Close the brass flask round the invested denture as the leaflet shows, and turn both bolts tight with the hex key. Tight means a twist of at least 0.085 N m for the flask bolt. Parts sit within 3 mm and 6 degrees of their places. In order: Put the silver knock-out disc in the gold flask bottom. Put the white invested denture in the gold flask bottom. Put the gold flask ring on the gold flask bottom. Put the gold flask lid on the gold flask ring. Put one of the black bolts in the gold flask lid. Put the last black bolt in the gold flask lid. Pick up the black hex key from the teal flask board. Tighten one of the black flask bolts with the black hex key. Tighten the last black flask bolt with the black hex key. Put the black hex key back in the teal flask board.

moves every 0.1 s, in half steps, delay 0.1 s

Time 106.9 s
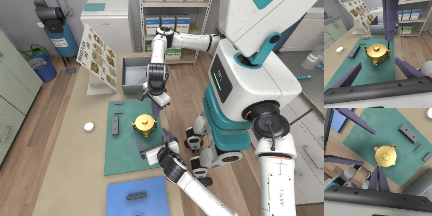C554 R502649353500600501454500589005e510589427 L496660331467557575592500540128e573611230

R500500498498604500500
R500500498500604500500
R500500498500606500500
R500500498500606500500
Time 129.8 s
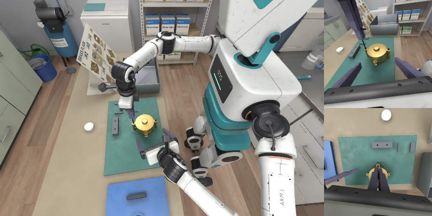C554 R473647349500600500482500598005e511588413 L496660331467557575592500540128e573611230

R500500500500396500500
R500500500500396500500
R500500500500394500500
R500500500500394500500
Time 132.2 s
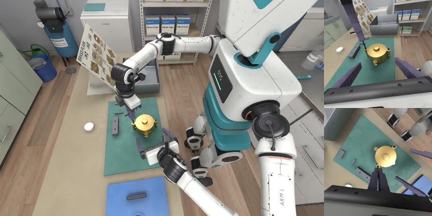C554 R473648348500600500563500422005e511589412 L496660331467557575592500540128e573611230

R500500500500590500500
R500500500500604500500
R500500500500604500500
R500500500498606500500
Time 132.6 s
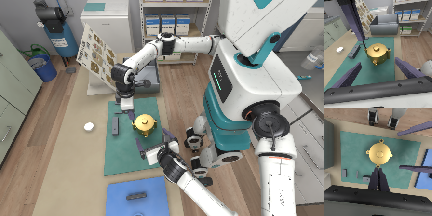C554 R473648348500600500493501400005e511589412 L496660331467557575592500540128e573611230

R500500500498606500500
R500500500500604500500
R500500500500604500500
R500500500500606500500
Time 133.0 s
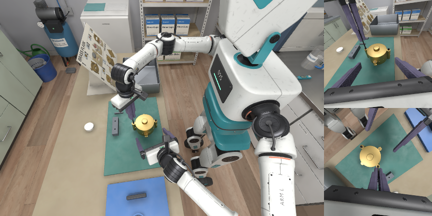C554 R473648349500600500423500436005e511589413 L496660331467557575592500540128e573611230

R500500500498606500500e498510502
R500500500498606500500
R500500500500606500500
R500500500500606500500
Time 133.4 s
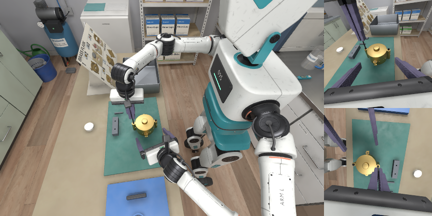C554 R473648349500600500401500513005e511590413 L496660331467557575592500540128e573611230

R502500500500606500500
R500500500500606500500
R500500498500604500500
R500500498500604500500
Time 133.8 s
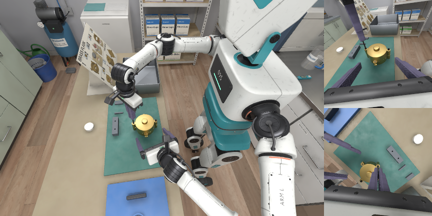C554 R473649349500600500450500586005e511590413 L496660331467557575592500540128e573611230

R500500498500606502500
R500500498500606502500
R500500498500606500500
R500500498498606500500
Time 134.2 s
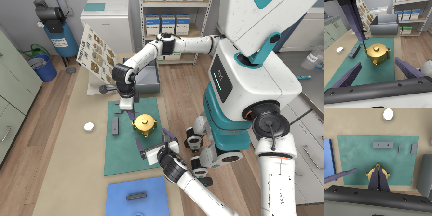C554 R473649349500600500519500598005e511590413 L496660331467557575592500540128e573611230

R500500498498606500500
R500500500500606500500
R500500498500604500500
R498500498500604500500
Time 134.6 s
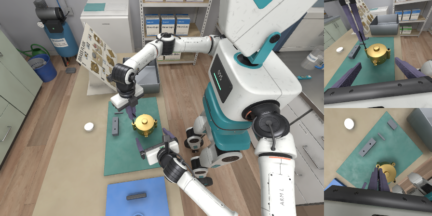C554 R473649348500600500584500554005e511590413 L496660331467557575592500540128e573611230

R498500500498598500500
R500492500498562500500
R500486500500514500500
R500488500500458500500
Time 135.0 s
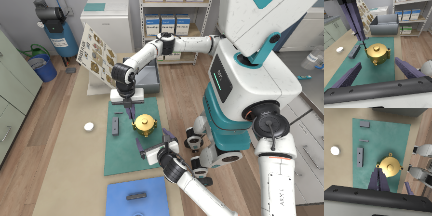C554 R473647348500600500599500511005e511589413 L496660331467557575592500540128e573611230

R500496500500414500500
R500500500500398500500
R500500500500396500500
R502500500500394500500
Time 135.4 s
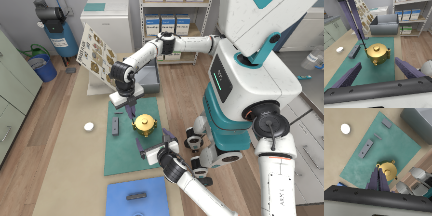C554 R473647348500600500559500581005e511589413 L496660331467557575592500540128e573611230

R502500500500394502500
R500500502500396502500
R498500502500396500500
R498500502500394500500
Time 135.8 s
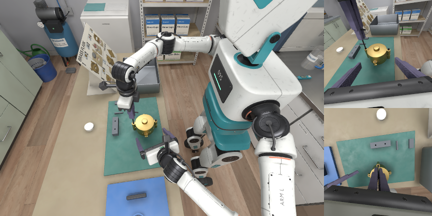C554 R473647349500600500492500600005e511589413 L496660331467557575592500540128e573611230

R500500500500394500500
R500500500500394500500
R500500500500394500500
R500502500500394500500
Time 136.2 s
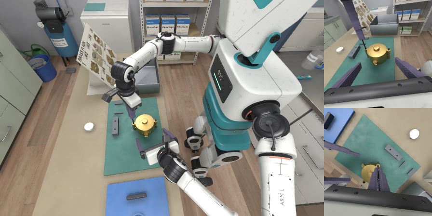C554 R473647349500600500422500562005e511589413 L496660331467557575592500540128e573611230

R500502500500396500500
R500500500500396500500
R498500500500394500500
R498500500500394500500
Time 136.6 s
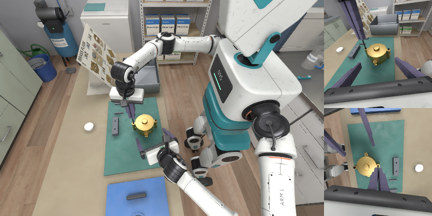C554 R473647349500600500401500486005e511589413 L496660331467557575592500540128e573611230

R500500500500394500500
R500500500500394500500
R500500500500394500500
R500500500500396500500
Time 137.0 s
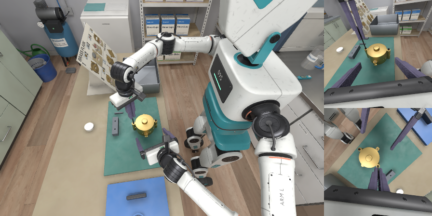C554 R473647349500600500443500418005e511589413 L496660331467557575592500540128e573611230

R500500500500396500500
R500500500500394500500
R500502498500394500500
R500502498500394502500
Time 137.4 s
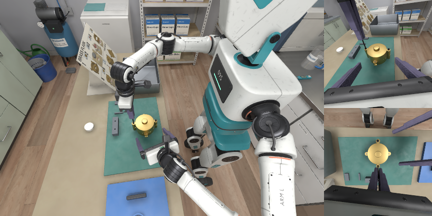C554 R473647348501600500520500402005e511589412 L496660331467557575592500540128e573611230

R500500500500402502500
R500502500500440500500
R500504500500480500500
R500506500
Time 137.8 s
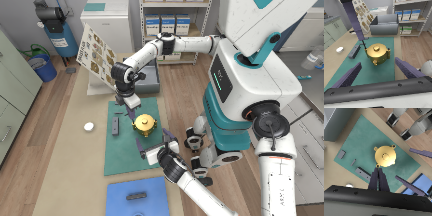C554 R473648348500600500563500422005e511589413 L496660331467557575592500540128e573611230

R500506500
R500506500500500500500
hold
hold
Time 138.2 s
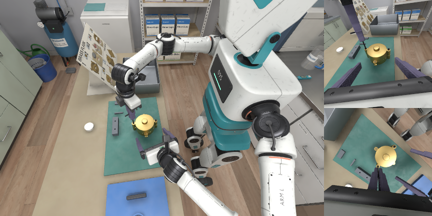C554 R473649348500600500563500422005e511590413 L496660331467557575592500540128e573611230

R500500500500546500500
R500500500500590500500
R500500500500604500500
R500500500498604500500
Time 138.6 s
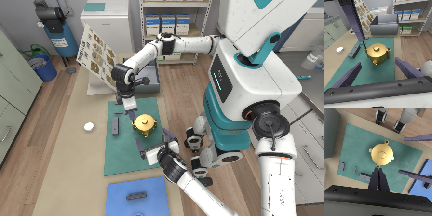C554 R473649348500600500513501401005e511589413 L496660331467557575592500540128e573611230

R500500500498604500500
R500500500498606498500
R500500500500606498500
R500500500500604500500
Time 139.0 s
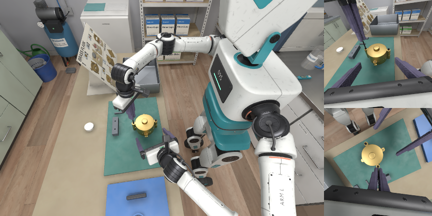C554 R473649349500600500437500422005e511589413 L496660331467557575592500540128e573611230

R502500500500604500500e500508504
R500500500498606500500
R500500500498606500500
R502500500500606500500
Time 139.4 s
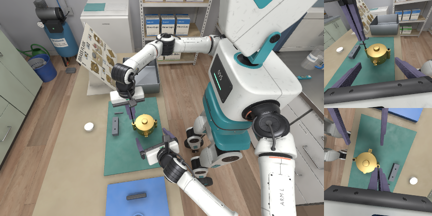C554 R473649349500600500400500492005e511590413 L496660331467557575592500540128e573610230

R502500498500606500500
R500500498500606500500
R500500498498606500500
R500500500498606500500
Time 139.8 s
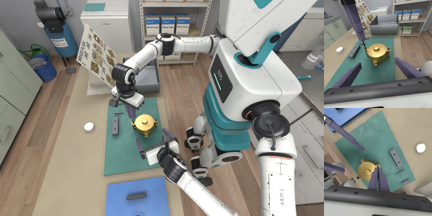C554 R473649349500600500426500568005e511590413 L496660331467557575592500540128e573610230

R500500498498604500500
R500500498500604500500
R500500498500606500500
R500500498500606500500
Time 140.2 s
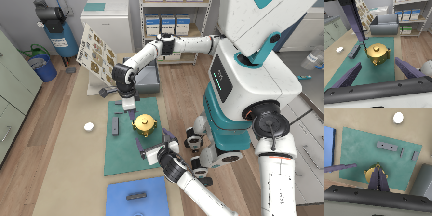C554 R474649349500600500498500600005e511590413 L496660331467557575592500540128e573610230

R500500498498606500500
R500500498498606500500
R500500498500606500500
R500500498500606498500
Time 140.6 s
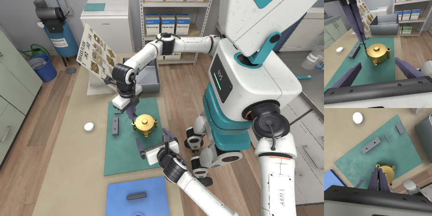C554 R473649348500600500572500569005e511590413 L496660331467557575592500540128e573610230

R500500500498606498500
R500500500498598500500
R500492498500560500500
R500486498500512500500
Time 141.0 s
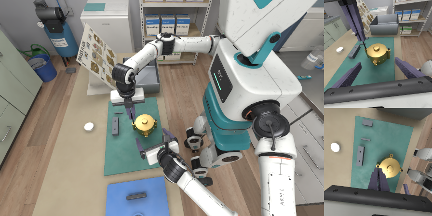C554 R473648348500600500599500510005e511590413 L496660331467557575592500540128e573610230

R500488500500458500500
R500496502500414500500
R500500502500398500500
R500500500500396500500
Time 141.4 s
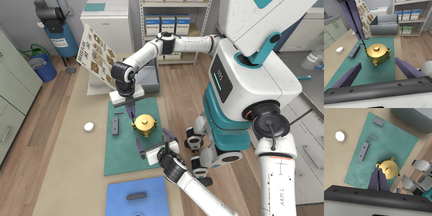C554 R473647348500600500580500559005e511589413 L496660331467557575592500540128e573610230

R500500500500396502500
R500500500500394502500
R500500502500394500500
R500500502500396500500
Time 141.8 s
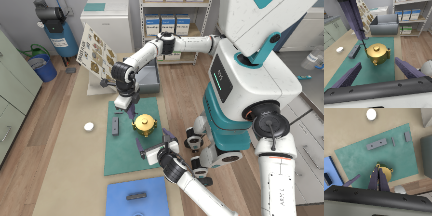C554 R474647348500600500512500599005e511589413 L496660331467557575592500540128e573610230

R500500500500396500500
R500500500500394500500
R500500500500394500500
R500500502500394502500
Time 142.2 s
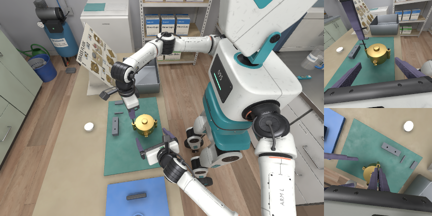C554 R474647348500600500436500577005e511589413 L496660331467557575592500540128e573610230

R498500502500394500500
R498500500500394500500
R500500500500396500500
R500500500500396500500
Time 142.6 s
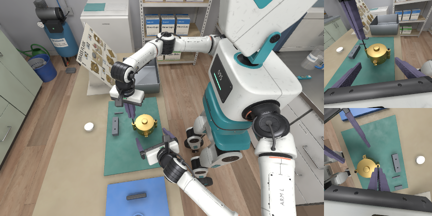C554 R473647349500600500400500506005e511589413 L496660331467557575592500540128e573610230

R500500500500394500500
R500502500500394500500
R498502500500394500500
R498500500500394500500
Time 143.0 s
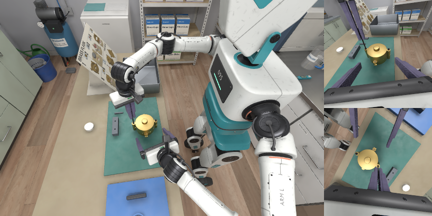C554 R473647349500600500427500432005e511589413 L496660331467557575592500540128e573610230

R500500498500394500500
R500500498500394500500
R500500500500396500500
R500500500500396500500
